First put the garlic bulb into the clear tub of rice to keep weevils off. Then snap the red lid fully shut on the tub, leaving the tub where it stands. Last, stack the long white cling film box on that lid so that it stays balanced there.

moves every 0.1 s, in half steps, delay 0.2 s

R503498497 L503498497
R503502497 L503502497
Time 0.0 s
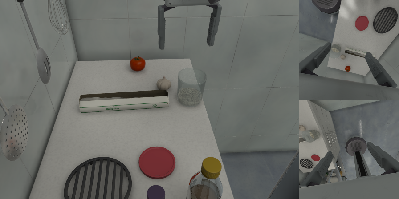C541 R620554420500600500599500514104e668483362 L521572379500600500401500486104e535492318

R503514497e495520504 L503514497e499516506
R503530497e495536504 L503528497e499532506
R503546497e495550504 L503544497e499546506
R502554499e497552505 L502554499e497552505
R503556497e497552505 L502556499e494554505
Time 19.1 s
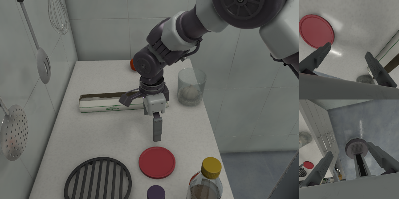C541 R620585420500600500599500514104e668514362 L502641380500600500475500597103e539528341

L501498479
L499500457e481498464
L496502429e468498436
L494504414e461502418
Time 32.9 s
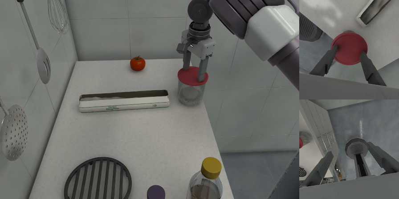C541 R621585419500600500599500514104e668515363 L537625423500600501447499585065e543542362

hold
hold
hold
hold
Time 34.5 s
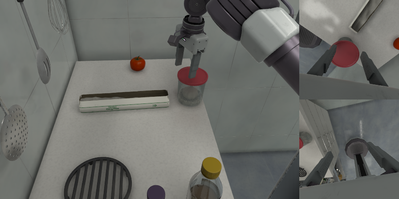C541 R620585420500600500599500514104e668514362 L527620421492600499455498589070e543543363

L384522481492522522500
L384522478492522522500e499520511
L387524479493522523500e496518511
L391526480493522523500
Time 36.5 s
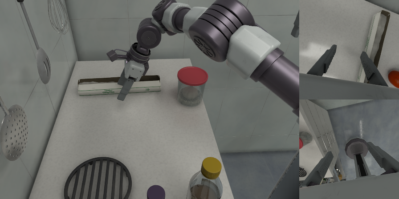C541 R620585420500600500599500514104e668514362 L474636413457590496491500600070e537556364

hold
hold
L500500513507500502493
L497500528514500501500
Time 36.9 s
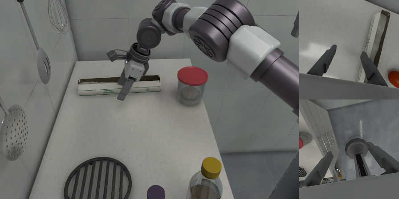C541 R620585420500600500599500514104e668514362 L474636413457590496491500600070e537556364

L494502543523500502500
L493504555530500502500
L494506562534500503500
L495506563532500505500
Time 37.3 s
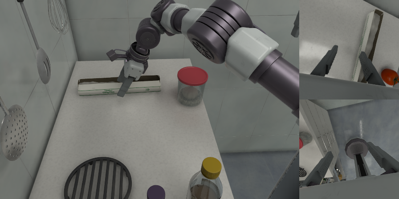C541 R620585420500600500599500514104e668514362 L473636419456590505491490599063e536556363

L497510557529500504500
L498514548523502502500
L499520534517502502500
L499522524511500501500
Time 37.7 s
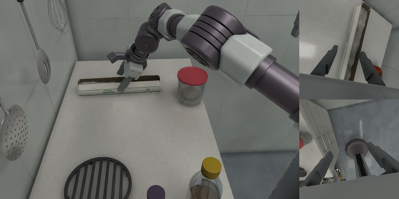C541 R620585420500600500599500514104e668514362 L472639431454586523491470595063e533559361

L500524513508500501500
L501522507
L504520502e506512511
L503514500e510508512
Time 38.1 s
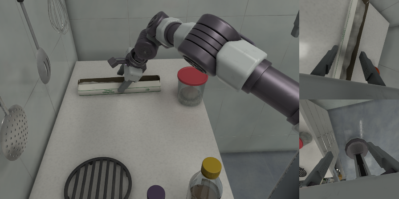C541 R620585420500600500599500514104e668514362 L471643436454584529491463593063e531563362

L503508497e510502510
hold
hold
hold
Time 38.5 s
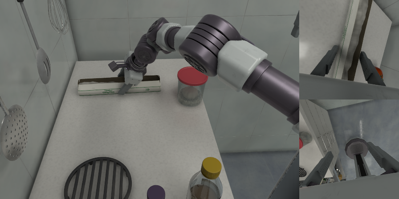C541 R620585420500600500599500514104e668514362 L471647436454584529492463593063e532564363

hold
hold
hold
hold
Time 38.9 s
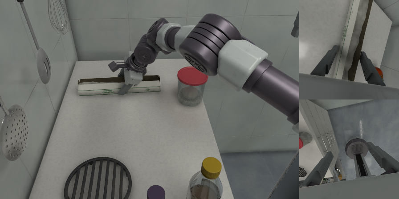C541 R620585420500600500599500514104e668514362 L471646436454584529492463593063e532563363

hold
hold
hold
L504496492
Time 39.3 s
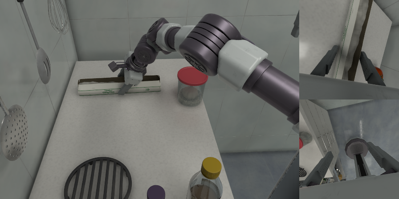C541 R620585420500600500599500514104e668514362 L471646436454584529492463593063e532563363

L504496486496500501500
L505496475492500499500
L506496467486500499500
L506498457483500498500
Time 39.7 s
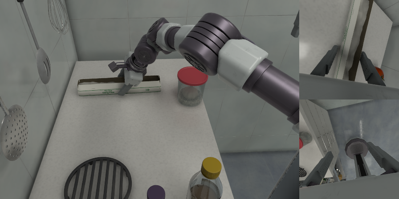C541 R620585420500600500599500514104e668514362 L471646435454584528492465593064e532563362

L508498450480500498500
L506498444477500498500
L507498442477500498500
L506498441476500499500
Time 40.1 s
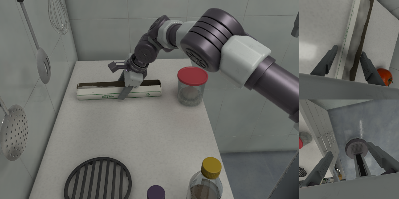C541 R620585420500600500599500514104e668514362 L472646427455587519492475597064e532560362

L504498442476500499500
L503502446479498499500
L501506450483498498500
L501514460486500499500
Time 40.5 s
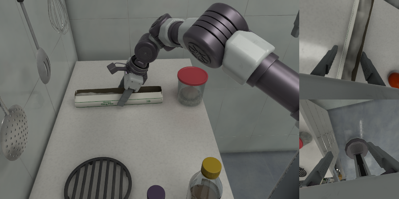C541 R620585420500600500599500514104e668514362 L473646416456590505492491599064e534558362

L499516470489500499500
L499518480
L501514489
L502508493
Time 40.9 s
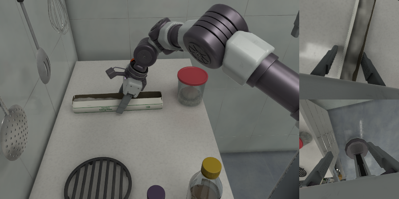C541 R620585420500600500599500514104e668514362 L472649410456590497491500600063e534559363

hold
hold
hold
hold
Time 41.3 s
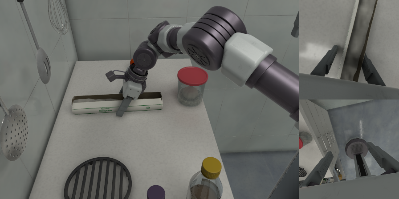C541 R620585420500600500599500514104e668514362 L472651409457590496491500600063e533560363

hold
hold
hold
hold
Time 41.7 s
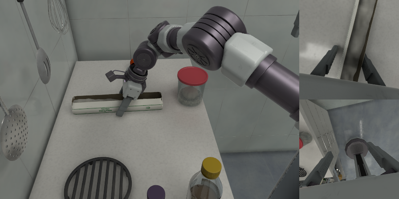C541 R620585420500600500599500514104e668514362 L472651409457590496491500600063e533560363

L497496500
L493496501
L490498500
L492498499
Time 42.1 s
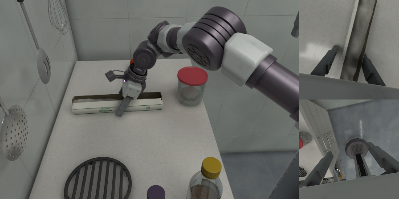C541 R620585420500600500599500514104e668514362 L471651409456590496491500600063e533560363

hold
L499496498500502500500
L503496497
hold
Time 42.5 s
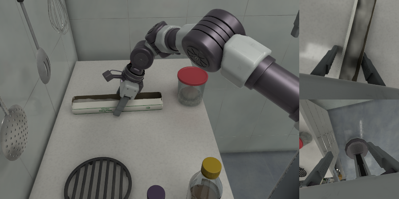C541 R620585420500600500599500514104e668514362 L470651409457590496491500600063e534561363

hold
hold
hold
hold
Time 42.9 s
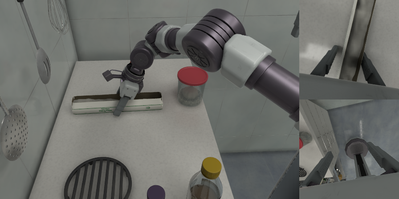C541 R620585420500600500599500514104e668514362 L470651409457590496492500600063e533561363

hold
hold
hold
L502496499500500500479
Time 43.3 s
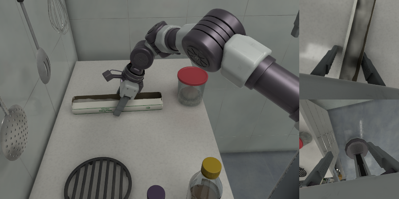C541 R620585420500600500599500514104e668514362 L470651409457590496492500600063e533561363

hold
hold
hold
hold
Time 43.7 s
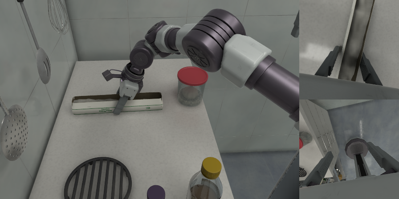C541 R620585420500600500599500514104e668514362 L470651409457590496492500600050e534561364

hold
L503496497500500500493
L503494497500500500504
L505488496
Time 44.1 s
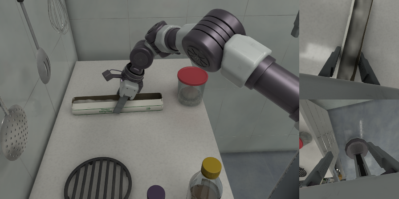C541 R620585420500600500599500514104e668514362 L470651409457590496492500600047e534561364

L510474497500502500500
L519460495500504500500
L536444494501512502500
L554434490500518500500
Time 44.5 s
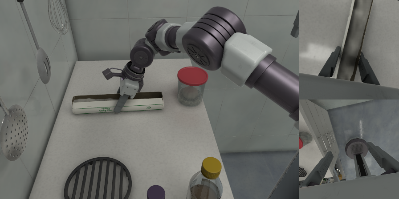C541 R620585420500600500599500514104e668514362 L470649409457590497493500600047e534560363

L572426487500524500500
L584424486500526500500e494436443
L590422486500530500500e492444439
L589424489499530498500
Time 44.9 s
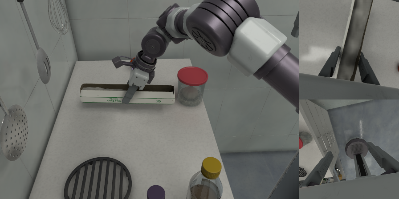C541 R620585420500600500599500514104e668514362 L481637408456590502505500600047e534547355

L590428494499530498500
L592434499500530500500e509464467
L597448514500532500500e508478481
L598464528499532498500e515484503
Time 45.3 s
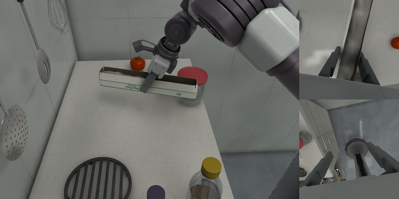C541 R620585420500600500599500514104e668514362 L497623406458590511525500597047e533536343

L601482544499530498500e526488528
L602492556500530500500e524500542
L599498558500530500500e525506547
L591498555500528500500e521512545
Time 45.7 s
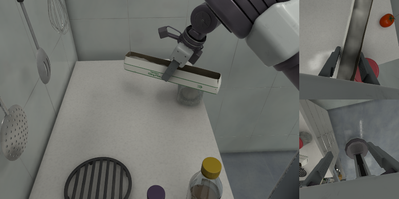C541 R620585420500600500599500514104e668514362 L516617412461590519544500590047e536531341

L578498545502524499500e517514540
L558498533502518499500e512512531
L532498517
hold
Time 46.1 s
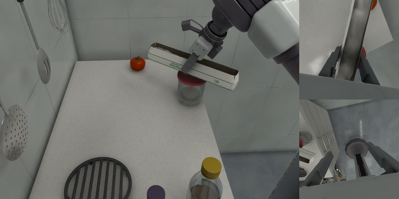C541 R621585420500600500599500514104e668514362 L532617423465590526559500580047e540532349

L504496499
hold
hold
hold
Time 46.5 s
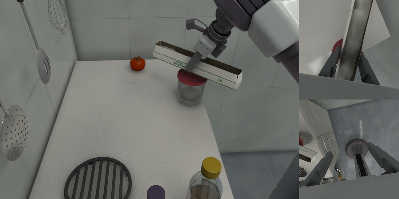C541 R620585420500600500599500514104e668514362 L535618425466590527561500579047e541533351

hold
hold
L502504496
L500512497
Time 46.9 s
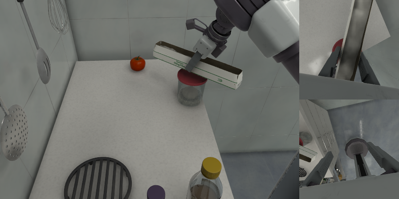C541 R620585420500600500599500514104e668514362 L535618425466590527561500579047e541533351

L500520497
L502520499
L503518497
L503512497
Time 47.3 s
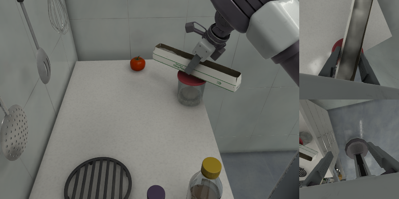C541 R620585420500600500599500514104e668514362 L534621424466590527561500579047e541534352

L503504497
hold
L503498497
hold
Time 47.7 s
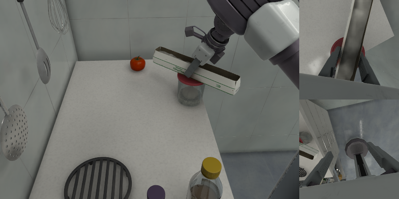C541 R620585420500600500599500514104e668514362 L534623424466590527561500579047e540535353

hold
hold
hold
hold
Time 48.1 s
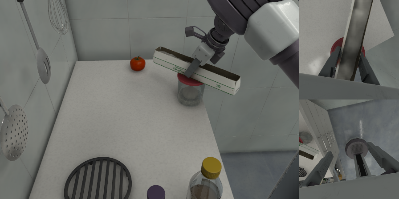C541 R620585420500600500599500514104e668514362 L534623424466590527561500579047e540535353

hold
hold
hold
hold
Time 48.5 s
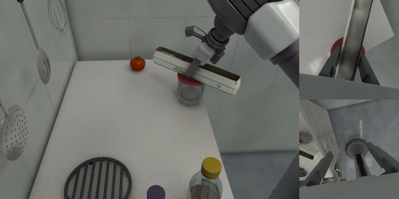C541 R620585420500600500599500514104e668514362 L535623424466590527561500579047e540535353

hold
L502500499500500500518
hold
hold
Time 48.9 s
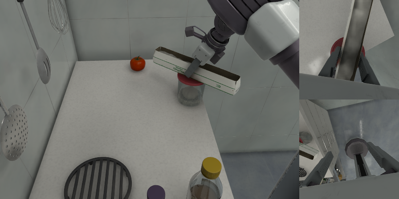C541 R620585420500600500599500514104e668514362 L535623424466590527561500579047e540535353

hold
L503496497
L503494497
L503488497
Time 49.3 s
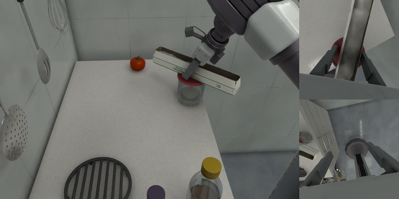C541 R620585420500600500599500514104e668514362 L534624424466590526561500579065e540535353

L505478496
L506464495
L508450494
L511440491
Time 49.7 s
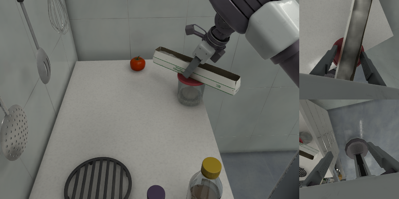C541 R620585420500600500599500514104e668514362 L535621424466590527562500579065e540535352

L513430484
L515426475
L521424465e510468468
L523424455e509468464
